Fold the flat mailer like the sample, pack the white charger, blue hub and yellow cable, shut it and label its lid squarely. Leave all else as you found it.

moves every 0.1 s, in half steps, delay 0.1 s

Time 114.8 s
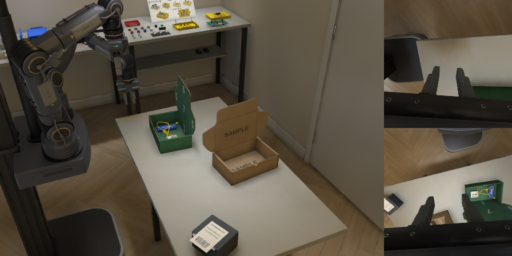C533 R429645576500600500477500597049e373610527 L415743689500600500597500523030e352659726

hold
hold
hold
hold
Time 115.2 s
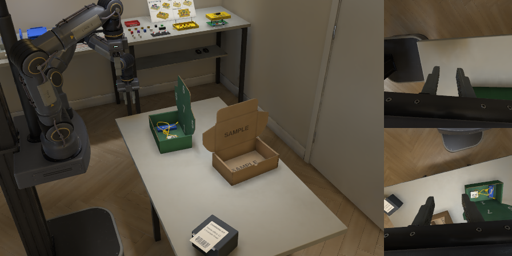C533 R430646576500600500477500597049e373610527 L415743689500600500597500523030e351659726

hold
hold
hold
hold
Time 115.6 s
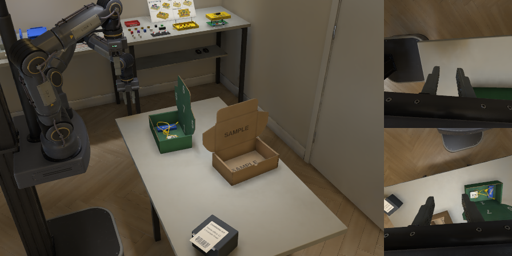C533 R430646576500600500477500597049e373610527 L415743689500600500597500523030e351659726

hold
hold
hold
hold
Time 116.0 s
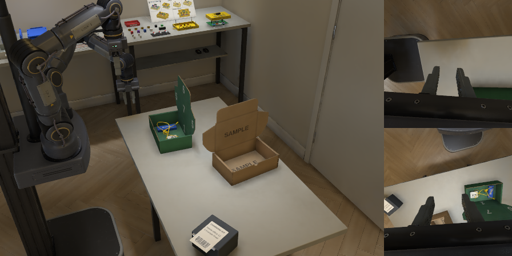C533 R430646576500600500477500597049e373610527 L415743689500600500597500523030e351659726

hold
hold
hold
R518516509500490500500 L507482500
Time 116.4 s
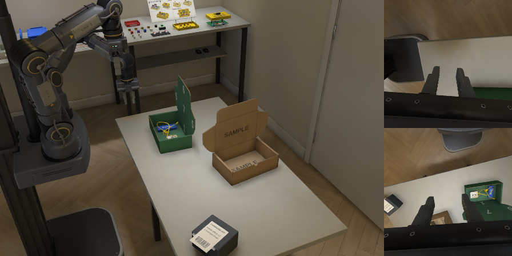C533 R430646576500600500477500597049e373610527 L415743689500600500597500523030e351659726

R539534521502480501491 L522462500498500499510
R560550533504468501500 L555448501498498499500
R571560538504458501500 L584442501496496499500e553504485
R573564539504454501500 L598440501494496498500e566512481
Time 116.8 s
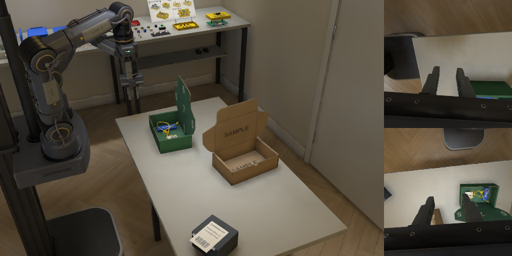C533 R442655582498600502456498590041e383610532 L426733689500600498597500524040e357657724

R573564539506450499500 L605438501492496497500e573512474
R568558539507448497500 L604438500492496497500e574510468
R566556537507446497500 L604436500492496497500e580512460
R566556537507446497500 L603438501492496497500e583512452
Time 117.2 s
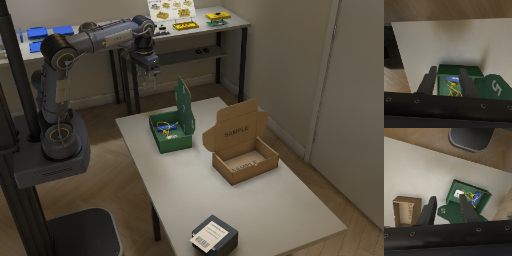C533 R457669591497600505425495566040e396612540 L449720689501600492596501527040e373659717

R566556535507448497500 L603440501494496498500e585512441
R560552533505450496500 L597444503495496497500
R553546528505454496500 L585452502497496498500
R555548532505454496500 L568466502497498498500
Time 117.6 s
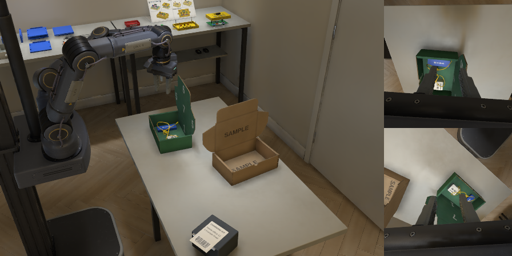C533 R471680598497600508406494534040e410617546 L470708689502599487596502529040e391661702

R561552534507452497500 L543496497
R565556539507450497500 L520510499
R569558541506450494500 L506506502
R572564544506450494500 L499500502
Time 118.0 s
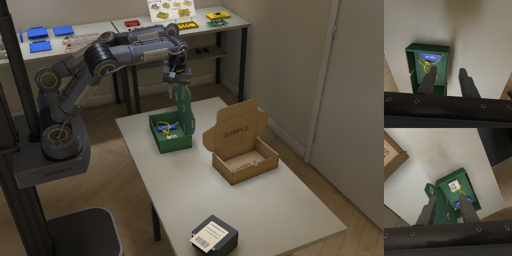C533 R486693606495599511400495498040e425627553 L476708689503599486596501529040e397663696

R573566542506454494500
R562564537505464496500
R539556524504478498500
R515538513502490497500
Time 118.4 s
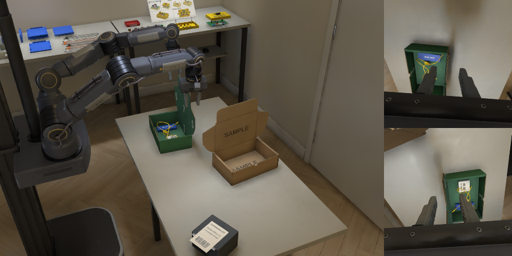C533 R499706614494599513404498471040e437641562 L476709689503599487596501530040e397663696

R502516504
hold
hold
hold
hold
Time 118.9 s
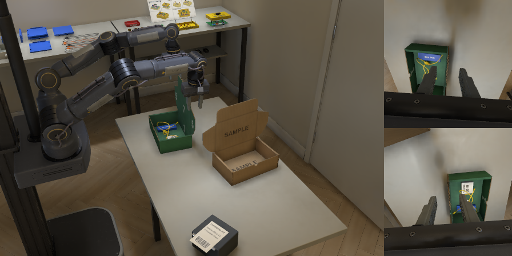C533 R499709614495599513405499470040e438642562 L476709689503599487596501530040e397663696

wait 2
R498498499
hold
R497498498
R497498498
R497502498 L496502499
R496520499 L496520495
R493538503 L497540491
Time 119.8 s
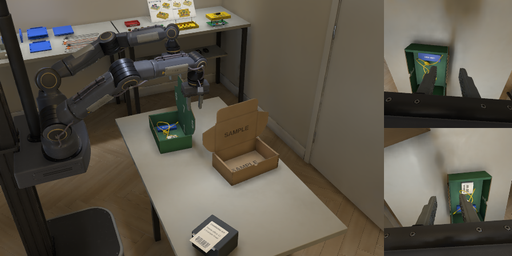C533 R499710614495599513405499470040e438642562 L476710689503599487595501530040e396664697

R492550504 L498552489
R494552506500500500482 L498552492500500500482
R495546504 L498544492
R496534502500500500474 L499534494500500500474e505526503
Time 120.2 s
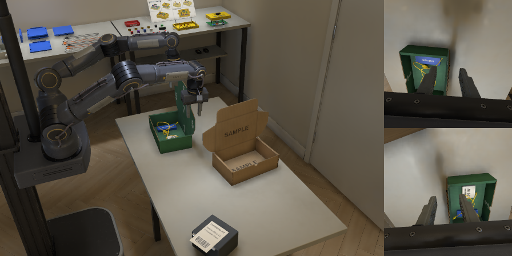C533 R498721615495599513405499470040e440645562 L476721687503599487596501529040e396668699

R496520502 L498522496
R496512502500500500467 L497510498500500500460
L497502498
hold
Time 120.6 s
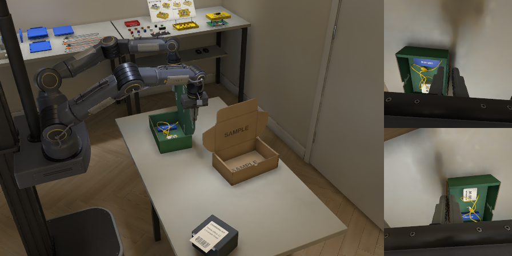C533 R498724616495599513405499470002e440646562 L476724686503599487596501530003e396670700

hold
R498498499500502500500 L498500499500498500500
R496498499500510500500 L494500498500490500500
R492498497501520498500 L491500496500480500500
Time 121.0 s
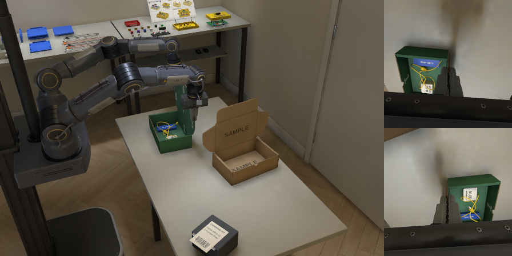C533 R498724616495599513404498472002e440646562 L476724686503599487595501531002e396670700

R488498497501532498500 L487500494500468500500
R483498496500542500500 L484500492500458500500
R481498499500552500500 L483500489500448500500
R478498500500558500500 L483500486500442500500
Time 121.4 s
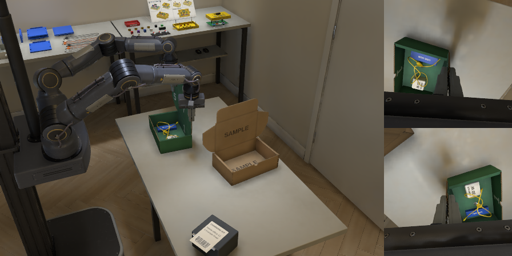C533 R495724615500599514400499503002e437641561 L473724685508599489581500559002e391667704

R479498503500562500500 L484500484500438500500e485488512
R478498504499562502500 L485500483499436502500
R480498508499562502500 L488500482499438502500
R479498510499562502500 L489500481500440500500
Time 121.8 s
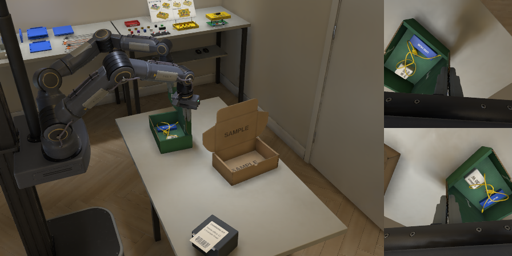C533 R491724616506599512411499546002e432635563 L470724682511599493547501588002e388663706

R481498511500562500500 L490500479500438500500
R482498512500560500500 L493500478500440500500e505488489
R484500513500560500500 L496500478500440500500
R484500513499556497500 L495500479499444497500
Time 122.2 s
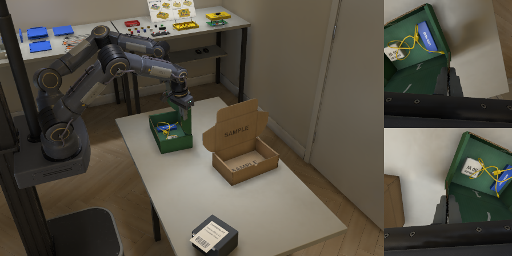C533 R488724619511599509440500580002e427631569 L469724677514599500504500600002e387658704

R481502511503550492500 L492502480501448491500
R478504507506544487500e476480515 L489504481503456485500
R473510504510536478500 L481510482505466475500
R468516498514526468500 L473516482509474465500e463466512
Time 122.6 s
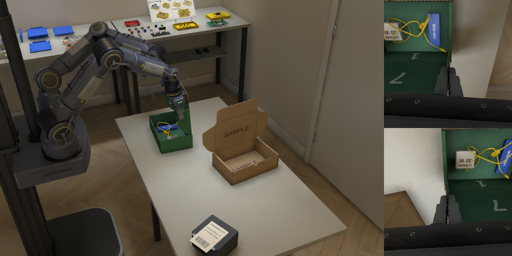C533 R484726621524597508469500595002e420625573 L467726673524597508472500596002e384652703

R467520492513512466500 L468520486510486463500
R471520490512504465500 L472522491510496463500
R472522491510500468500 L473520494511500466500
R474526492508498470500 L475522495511500469500
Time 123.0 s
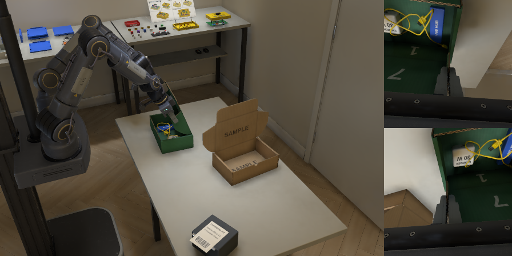C533 R477730620549586515473498596002e407619583 L461730671548586516467501594002e377645705

R475528490507498471500 L477522494511502469500
R478526493506500473500 L481522497510502471500
R483524493505498472500 L481522497511504473500
R488524492505496472500e436602613 L483522496512504475500
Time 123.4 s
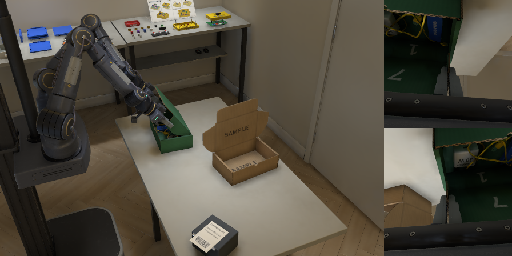C533 R473735619566572521471499596002e385632617 L457735671566572521469500595002e377646706

R494516491504496476518 L489516495509504480500e515528510
hold
R501500496499500497500 L499500497501502498500
L499500497
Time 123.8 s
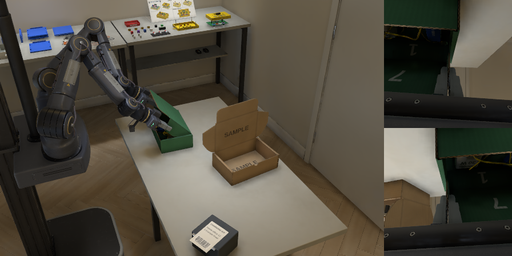C533 R472737618573565523469501595006e380643627 L455737670573564523471498596002e379650707

hold
R498500499
R497498498
R491494496
R483486493
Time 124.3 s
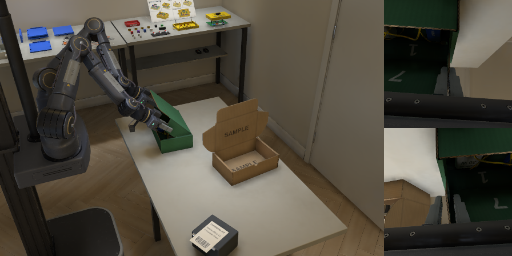C533 R472737617573565523469501595020e379643627 L455738670573564523472498596002e379650707

R472474488
R461460486497498501500
R452446489492494502500
R451436494482486505540
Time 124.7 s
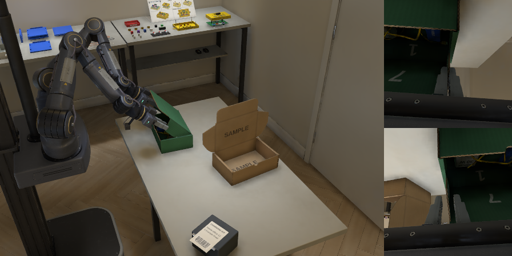C533 R465731616572565523467503595020e371633620 L455738670573564523472498596002e379650707

R456428504471478512540
R472438505473480511540
R490466501486488503540
R498492499496496499540
